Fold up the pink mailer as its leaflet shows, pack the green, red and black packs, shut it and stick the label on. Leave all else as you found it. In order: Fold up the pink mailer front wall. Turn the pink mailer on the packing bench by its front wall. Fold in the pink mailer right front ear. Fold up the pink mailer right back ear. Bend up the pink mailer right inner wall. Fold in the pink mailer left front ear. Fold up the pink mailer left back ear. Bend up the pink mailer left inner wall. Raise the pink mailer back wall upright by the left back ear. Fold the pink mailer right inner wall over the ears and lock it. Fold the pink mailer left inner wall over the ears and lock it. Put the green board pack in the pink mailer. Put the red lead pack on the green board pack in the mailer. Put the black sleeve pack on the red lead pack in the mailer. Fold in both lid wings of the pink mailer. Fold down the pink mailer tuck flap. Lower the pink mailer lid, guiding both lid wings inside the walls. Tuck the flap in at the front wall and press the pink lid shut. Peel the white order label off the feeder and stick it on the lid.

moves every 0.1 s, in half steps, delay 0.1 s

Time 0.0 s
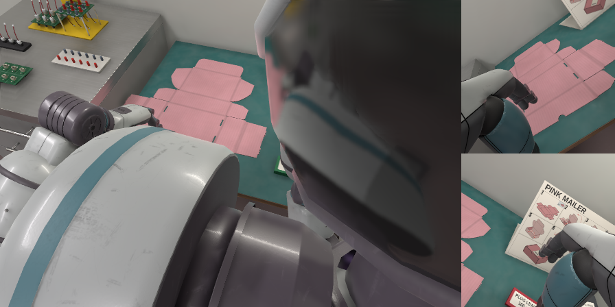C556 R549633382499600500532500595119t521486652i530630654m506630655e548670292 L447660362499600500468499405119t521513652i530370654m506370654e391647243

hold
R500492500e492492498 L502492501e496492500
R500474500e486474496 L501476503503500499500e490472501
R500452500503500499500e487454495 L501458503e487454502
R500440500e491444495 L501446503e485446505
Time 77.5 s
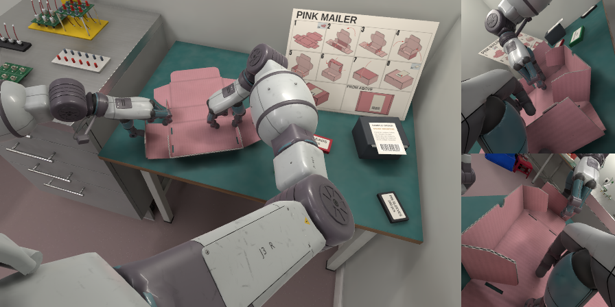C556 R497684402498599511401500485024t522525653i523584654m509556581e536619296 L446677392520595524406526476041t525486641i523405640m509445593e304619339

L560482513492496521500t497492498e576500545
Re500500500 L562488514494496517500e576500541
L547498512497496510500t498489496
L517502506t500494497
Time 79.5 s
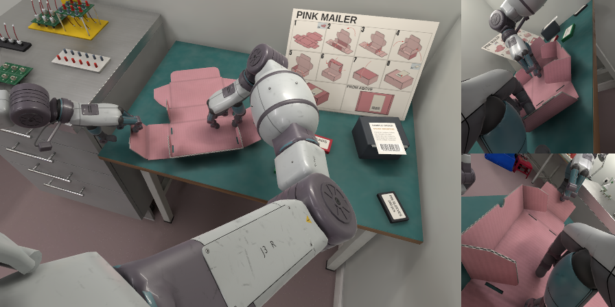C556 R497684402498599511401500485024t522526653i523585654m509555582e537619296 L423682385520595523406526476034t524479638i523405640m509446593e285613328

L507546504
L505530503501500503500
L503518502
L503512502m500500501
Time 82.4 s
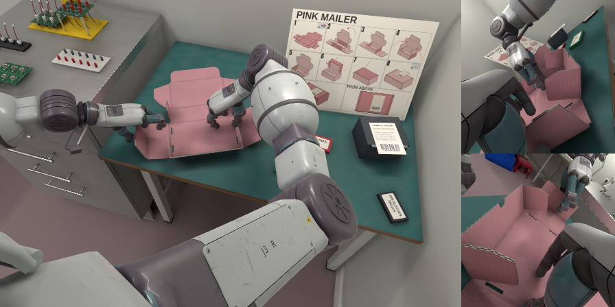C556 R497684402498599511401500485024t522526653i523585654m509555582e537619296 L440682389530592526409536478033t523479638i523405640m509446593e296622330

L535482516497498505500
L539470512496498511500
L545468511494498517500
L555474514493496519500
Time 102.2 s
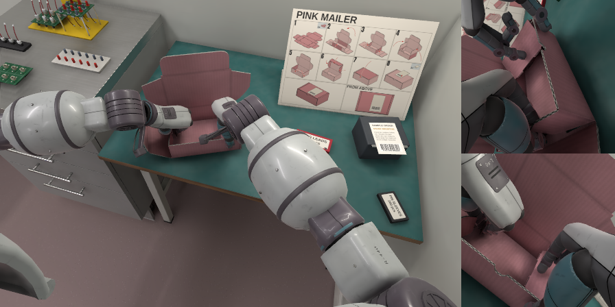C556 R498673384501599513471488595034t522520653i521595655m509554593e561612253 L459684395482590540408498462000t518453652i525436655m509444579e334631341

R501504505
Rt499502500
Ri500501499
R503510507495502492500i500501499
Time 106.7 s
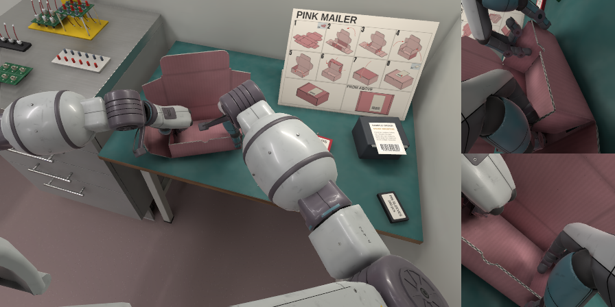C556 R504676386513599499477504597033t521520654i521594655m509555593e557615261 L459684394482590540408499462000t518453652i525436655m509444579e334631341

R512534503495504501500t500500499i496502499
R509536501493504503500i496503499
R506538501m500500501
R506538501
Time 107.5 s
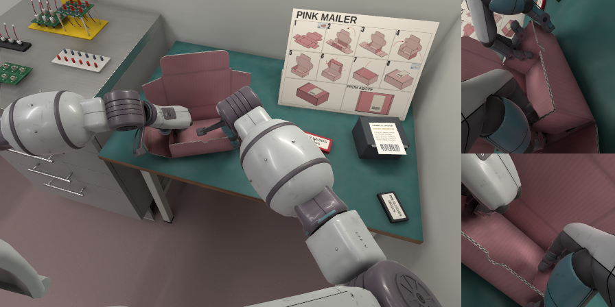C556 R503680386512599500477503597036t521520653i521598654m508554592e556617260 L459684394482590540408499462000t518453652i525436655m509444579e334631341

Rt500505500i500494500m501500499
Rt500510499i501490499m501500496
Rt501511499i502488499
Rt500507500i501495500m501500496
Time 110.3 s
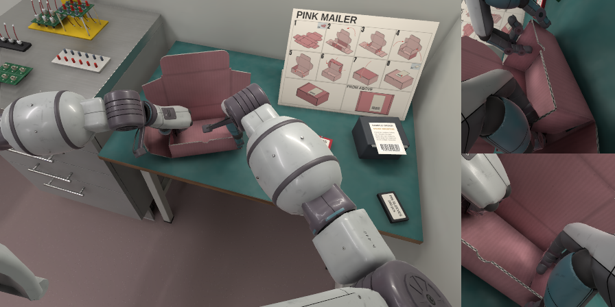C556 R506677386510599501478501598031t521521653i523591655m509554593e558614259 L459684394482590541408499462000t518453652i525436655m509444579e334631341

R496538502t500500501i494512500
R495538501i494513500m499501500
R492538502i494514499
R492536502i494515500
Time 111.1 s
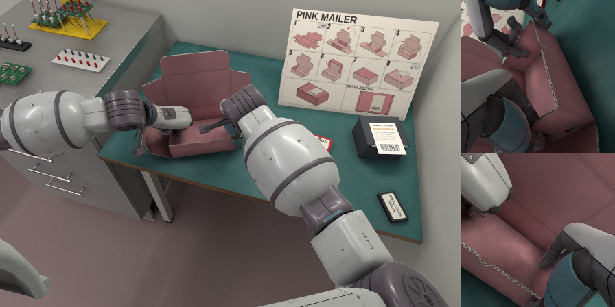C556 R504677385511599500479503598041t521520653i520607654m508555593e558615260 L459684394482590540408499462000t518453652i525436655m509444579e334631341

R495474497494498510500i500490500
R493484489493500519500t500501500i501489500
R496498491494500517500i501491500m501499500
Ri500493500
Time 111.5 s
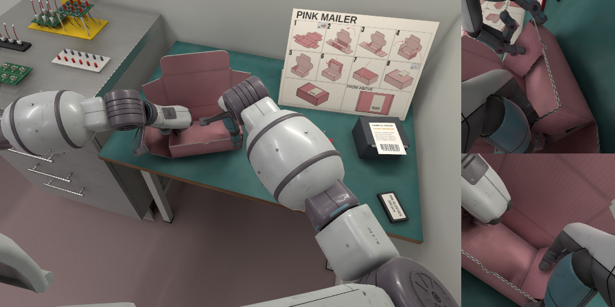C556 R502672383503600496478504597036t522520653i521598655m508555593e559612259 L459684395482590540408498462000t518453652i525436655m509444579e334631341

Ri500495500
hold
hold
hold
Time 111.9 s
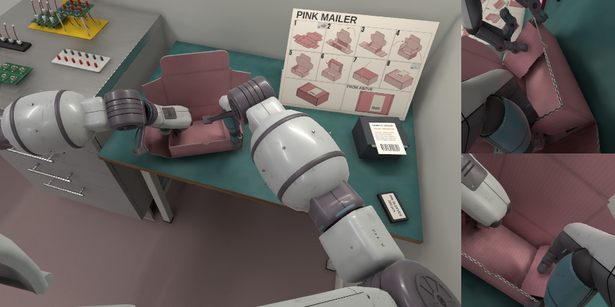C556 R502672383501600495477505597032t521521653i522593655m509554593e560612259 L459684395482590540408498462000t518453652i525436655m509444579e334631341

R501502503i499500499 L501502503500500500500
hold
R501502503i499501500
Ri499502500
Ri499503500
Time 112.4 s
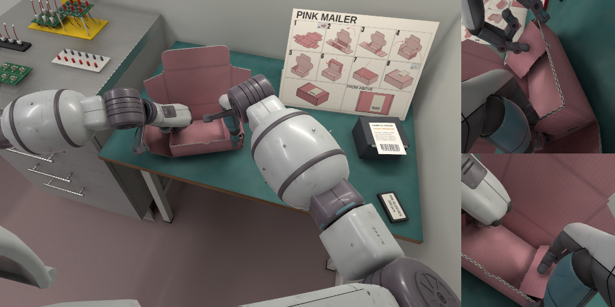C556 R502671384501600495477505597033t521520653i522593654m509554593e560612259 L459683395482590541408499461000t518453652i525437655m509444579e334631341

Ri499503500
hold
hold
R502512497 L499530495495502504500
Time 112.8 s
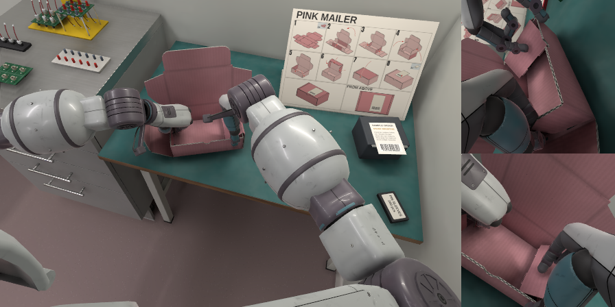C556 R502671384501600495477505597034t521520653i521595654m509554593e560612259 L459683395482590540408499462000t518453652i525437655m509444579e334631341

R501514494 L495546492493502508500
R501514494i500501501 L494544494
hold
L494544494
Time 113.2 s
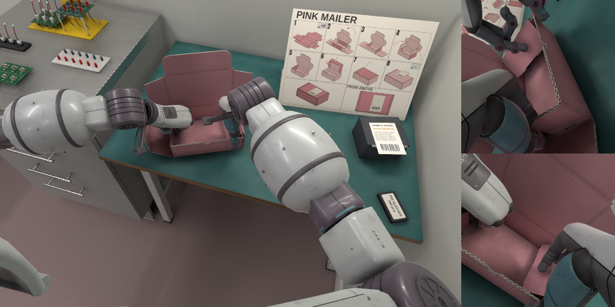C556 R502673382501600495477505597035t521520653i521597655m509554593e559612258 L459684395481590540408497462000t518453652i525437655m509444579e334631341

Ri500499500
Ri500499500
L494544494494502506500
R504498505i500499499
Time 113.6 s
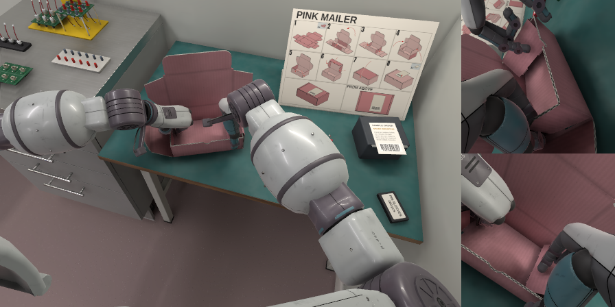C556 R502673382501600495477505597034t521520653i521597655m509554593e559612258 L459684395481590540407498462000t518453652i525437655m509444579e334631341

R506498506i500498499
R506498506
hold
hold
hold
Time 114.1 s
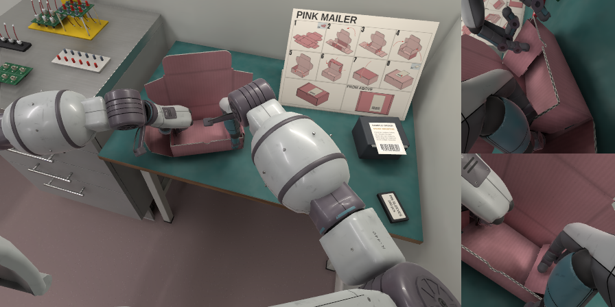C556 R503673382501600495477505597034t521520653i522595654m509554593e560612258 L459684395482590540407498462000t518453652i525437655m509444579e334631341

R496510511502502485500
R492520516504502470500
R491528518505502464500 L494544494492502509500
R497526517505502468500i499501501 L496544495490502513500
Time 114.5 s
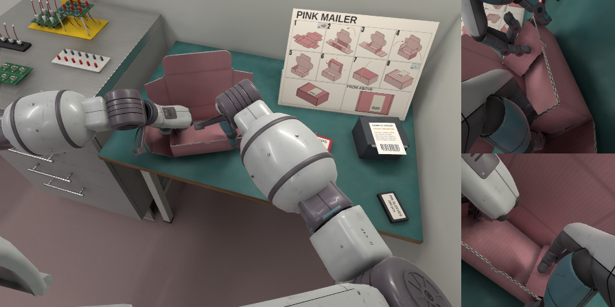C556 R502676384517598498479506598033t521521653i522594654m509554593e556616262 L459684395481590540407497462000t518453652i525437655m509444579e335631341

R509512512502500485500 L499544495489500514500
R521496508498500503500 L497544493489500514500
R530486509496500519500i499501500 L497544493489502514500
R531486507495502527500i499501500 L497544493489502514500
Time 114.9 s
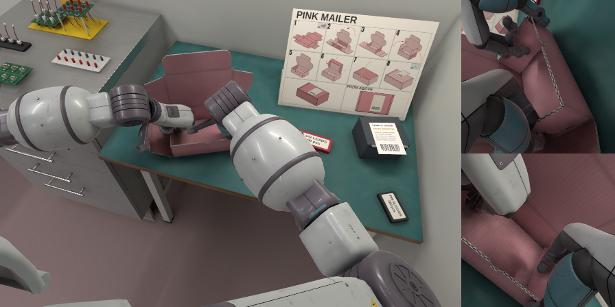C556 R504676385519598498479506598035t522520653i522595655m509554593e556615262 L460684395476589537408491463000t518454652i525437655m509444579e338629344

R528496508496502526500 L495546492489500514500
R523510509499502518500i497501499 L495546492489500514500
R518522509 L495546492490502513500
R516528508t499502500i496502499
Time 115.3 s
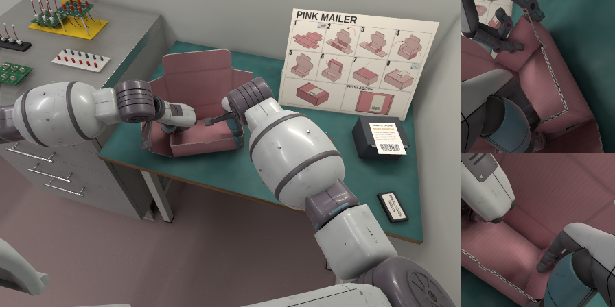C556 R505675386505600497477504597035t522518653i523594655m509554593e558613260 L460684395471589535408485463000t518454653i525437655m509444579e341628345

R516524505499504495500i496503500
R517512506498504492500t500503501
R519508507496504491500t500504501i495503500m500501499 L492546493
R519508507498504492500i495503500
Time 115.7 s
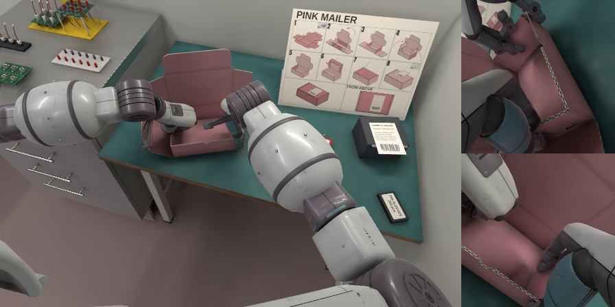C556 R505676386509600497477505597035t521519654i523595655m509554593e558614260 L460684395471589535408485463000t518454653i525437655m509444579e341628345

R522508506
Ri494503500
Rt500503499
hold
R521506508i493503499
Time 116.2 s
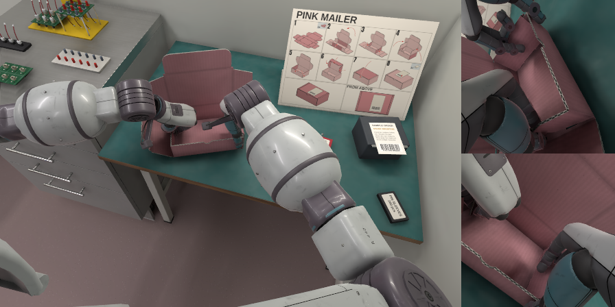C556 R505676385510599498476505597035t521520654i523595655m509555592e558614260 L460684395471589535408485463000t518454653i525437655m509444579e341628345

R522504511t500503499
R522498511
R523494512i493503499
R522492513
R522496511
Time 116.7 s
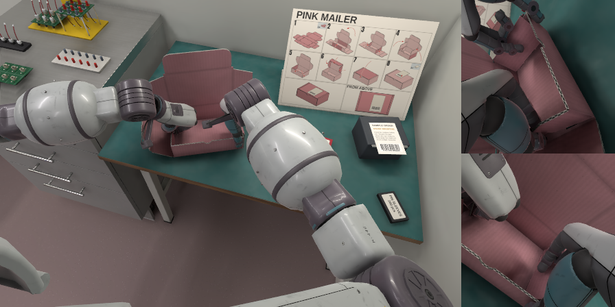C556 R505675386510599497476505597036t522519653i522597655m509555592e558614261 L460684395471589535408485463000t518454653i525437655m509444579e341628346

R520498510
Rt500506500i494501500
Ri494500500
hold
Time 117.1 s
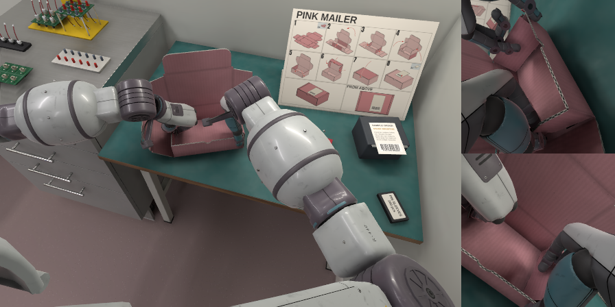C556 R505674386510599498476505597037t522518653i521597655m509555592e558613261 L460684395471589535408485463000t518454653i525437655m509444579e341628346

Rt499507499
Ri494499499
R513504505496506507500i495499499
R507504504495506516500t499507499
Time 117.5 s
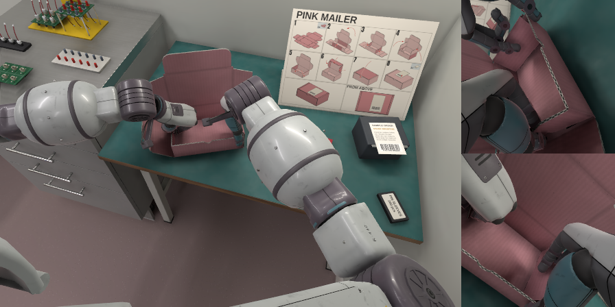C556 R505674386510600497477505597037t521519653i521597655m509555592e558613261 L460684395471589535408485463000t518454653i525437655m509444579e341628346

R504510505495504520500i495498498
R504516505496504519500t500507499i495497498
R503520507496504511500t500507499
R501522505
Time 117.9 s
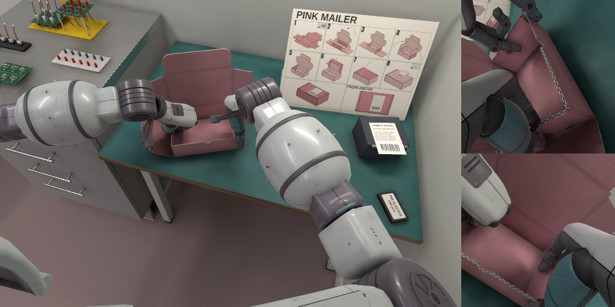C556 R505675386497600495478504597035t521521653i521596654m509555592e558613260 L460684395471589535408484463000t519455653i525437655m509444579e341628346

R501522505t501506500i495498500m500500501
R501526505
R502524504497500493500t501502500m500500502
R505520503498500487500
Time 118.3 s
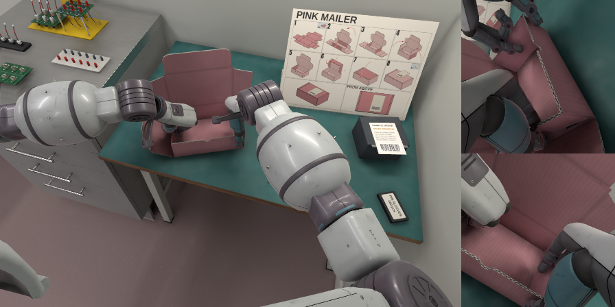C556 R505676386497600496478503598030t521524653i521595655m509554592e558614259 L460684395471589535408485463000t518454653i525437655m509444579e341628345

R507516504498500485500t501501500e500500512
R510512506496500484500t501500500i495500499e499498513
R512510507497502486500t500499501m500501502e497498512
R515508507497502493500
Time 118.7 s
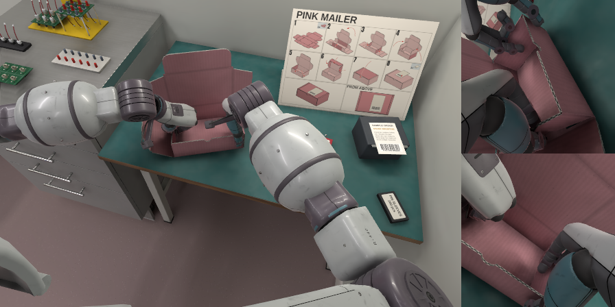C556 R506677386509600498478504597030t522523653i521595655m509553592e558614261 L460684395471589535408485463000t519454653i525437655m509444579e341628346

Rt499499500m500502502
R511510504496502500500t499498500
hold
Ri496500499
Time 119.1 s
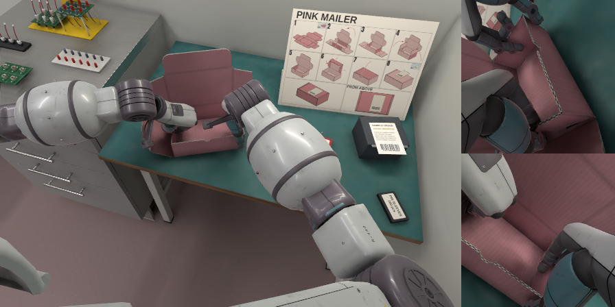C556 R506676387512599498478504598033t522522653i521595655m509555594e558614261 L460684395471589535408485463000t519454653i525437655m509444579e341628345

Rm500501500
R510516503
R508520502
R508526502
R508534502
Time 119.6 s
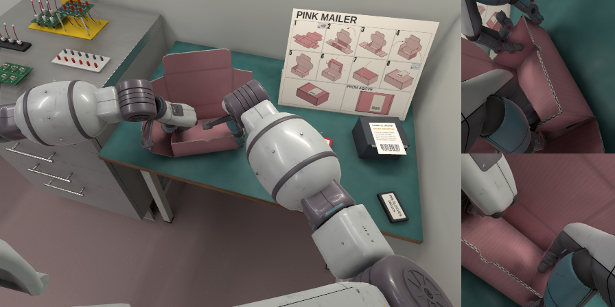C556 R506677387512599499478503598034t521521654i521595654m509555593e558614261 L460684395471589535408485463000t519454653i525437655m509444579e341628345

R506538501i496501500m499500501
R506542501i495502500
R504542500
R503544499i495504500
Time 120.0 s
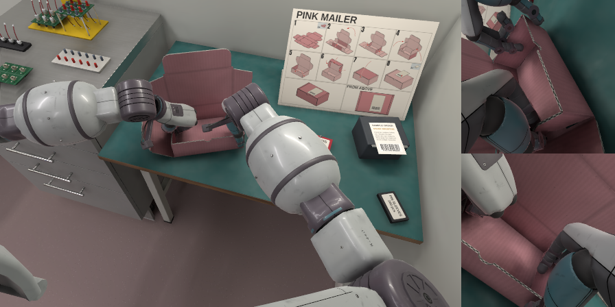C556 R506677387512599502479501598033t521520654i521593654m508554593e557614260 L460684395471589535408485463000t518454653i525437655m509444579e342628345

hold
R500542500i495505500
hold
Ri495505499
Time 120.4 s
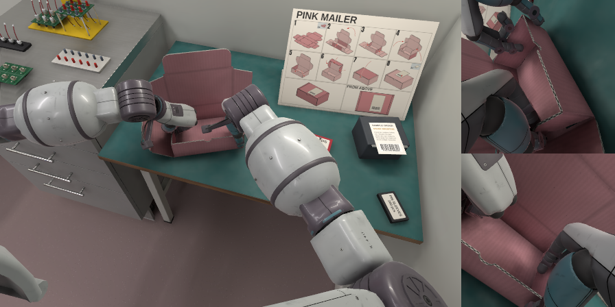C556 R506677387511599503480500598034t521520654i521594655m508554593e557615259 L460684395471589535408485463000t518454653i525437655m509444579e341628345

Ri495505499
hold
Rt500501499i495505499
R498542499t501501499m500500501
R497542498
R495542497
R495538497i496501500
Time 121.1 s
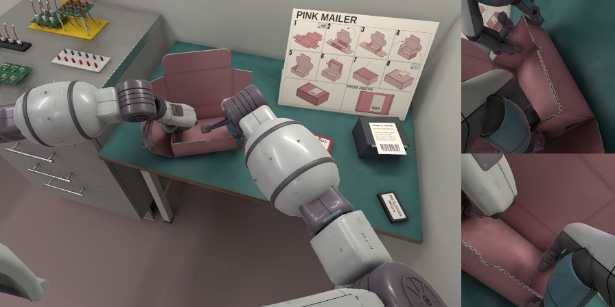C556 R506677387512599503480500598037t521520653i521599654m509554593e557615259 L460684395471589535408485463000t518454653i525437655m509444579e341628345

R495524497i496499500
R498508496i498498500
R502492497487498502500i500496500m499500500
R507476497492498505500i500496500
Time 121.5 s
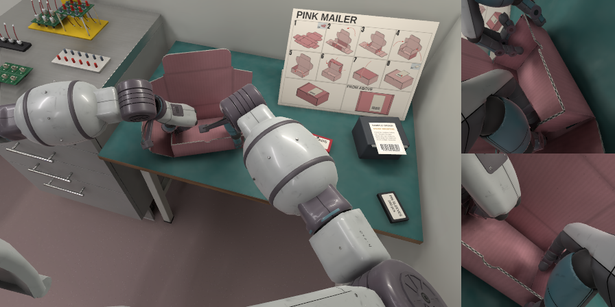C556 R505677386512599499479503598036t522520653i521599655m508555594e558615260 L460684395471589535408485463000t518454653i525437655m509444579e341628346

R505480496t499500501i500496500m500500499
hold
Ri500497500
hold
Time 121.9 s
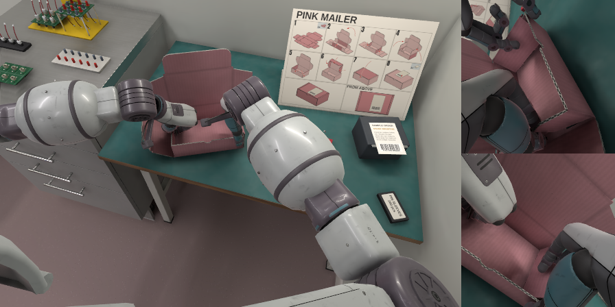C556 R505673385510599498478505598035t521520653i521596655m508554593e559613260 L460684395471589535408484463000t519455653i525437655m509444579e341628346

R502510504496502502500
R503514502497502510500
R505518503496500519500
R506524501495500520500
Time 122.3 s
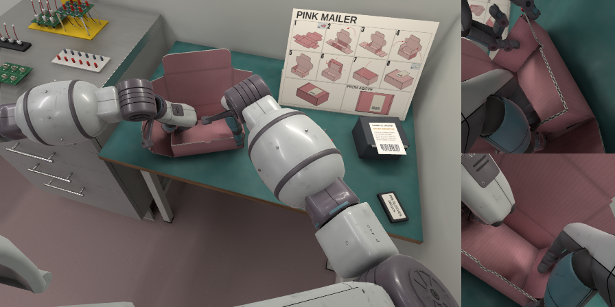C556 R505673385506600496479505598034t521520654i521594655m508554593e559612260 L460684395471589535408484463000t519455653i525437655m509444579e341628346

R505528503495500516500
R503530502497500510500i500501500
R501526503499500502500
R503524499500500493500
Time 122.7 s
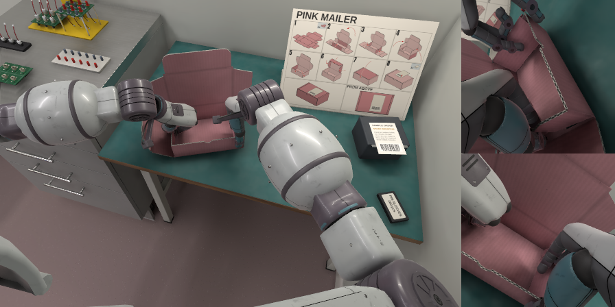C556 R505676385496600495478504597033t521520654i522594655m508554592e559613259 L460684395471589535408484463000t519454653i525437655m509444579e341628345

R504522500498502487500
R508518502499502483500i500501500
R510514503497500482500i499501499m500500501
R512512503497500486500i499502499
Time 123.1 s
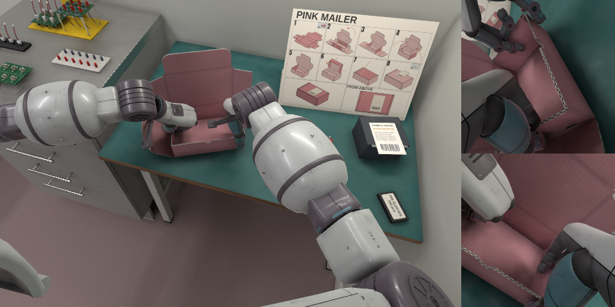C556 R506676385506600498478503598034t521520654i522595655m508554593e558614259 L460684395471589535408484463000t519454653i525437655m509444579e341628345

R514510504497502493500
hold
hold
Rm501501500
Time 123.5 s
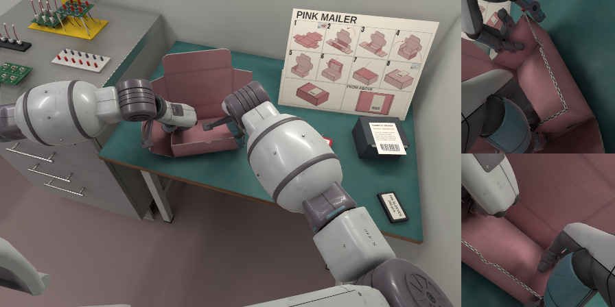C556 R507676385511599498478504597035t521520654i522596654m508554593e558614260 L460684395471589535408484463000t519454653i525437655m509444579e341628346

Ri499500501
hold
hold
hold
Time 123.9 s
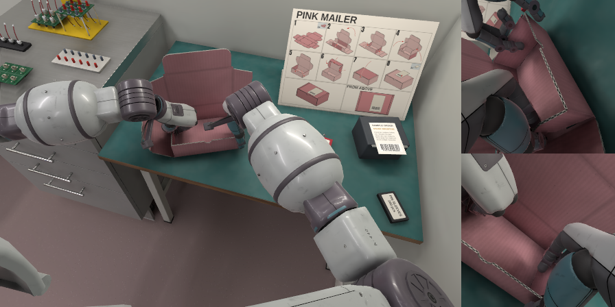C556 R507676385511599498478505598035t521520654i521596655m509555593e558614260 L460684395471589535408484463000t519455653i525437655m509444579e341628346

hold
R505516503
R505522503m499499500
R505528503i499500500
R503534502
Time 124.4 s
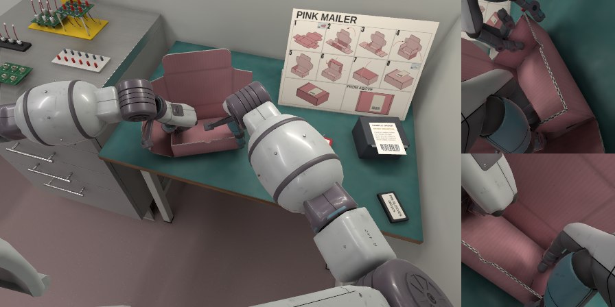C556 R507677386511599499479504598034t521520654i522595655m509554593e558614259 L460684395471589535408484463000t519454653i525437655m509444579e341628345

R502538501
R501540498
R498540499
R497540498489500498500i498503500m500501501
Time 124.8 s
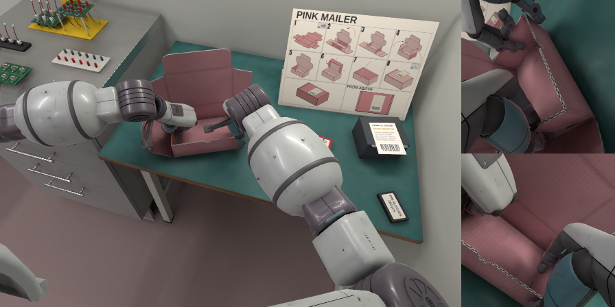C556 R507677386510599501479501598033t521520654i522594655m509554593e558615258 L460684395471589535408485463000t518454653i525437655m509444579e342628345

R497540498
R495540497i498504500m499501501
Ri498504499m499501501
Ri498504499
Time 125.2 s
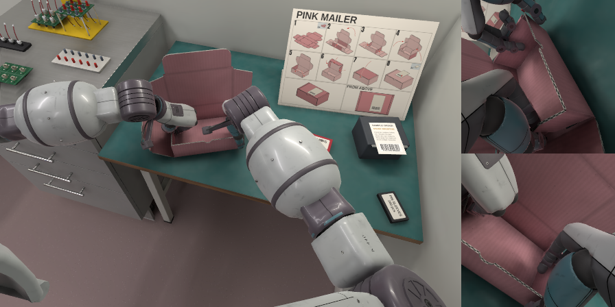C556 R506677386511599502480500598034t521520654i521594655m509554593e557615258 L460684395471589535408485463000t518454653i525437655m509444579e341628345

hold
Ri498503500
R496536500m498501501
R496522500
R494504499
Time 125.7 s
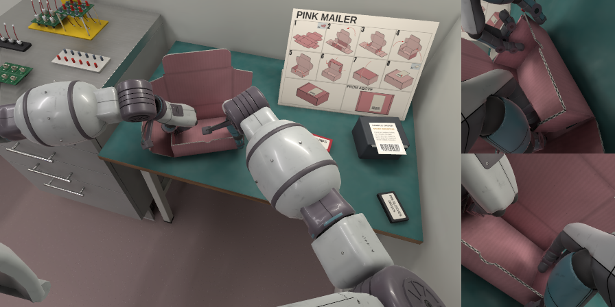C556 R506677386511599501480501598035t521520654i521597654m508555593e557615258 L460684395471589535408485463000t519455653i525437655m509444579e341628345

R494490499488498500500
R496476502491498504500i500499500
R495472504493498512500i500498500m500499500
R493486500494498517500i500497500e509484501
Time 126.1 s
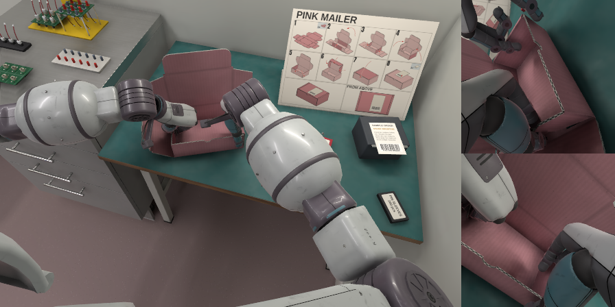C556 R505672385507600497479505598036t521520654i521598654m507555593e559613260 L460684395471589535408484463000t519455653i525437655m509444579e341628346

R494500499496500514500i500498500m501499500e505490499
R499506502
hold
hold
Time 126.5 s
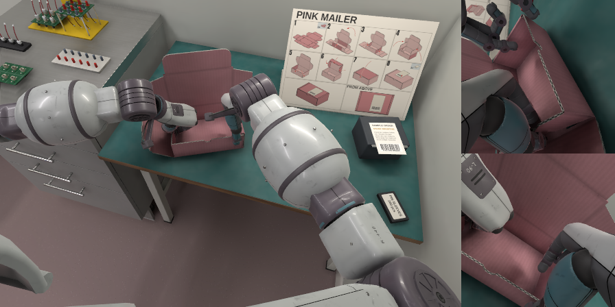C556 R504671385501600495479505598035t521520654i521596654m508554593e559612260 L460684395471589535408484463000t519455653i525437655m509444579e341628346

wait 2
R500510500
R500514500
R500516500
R500514500
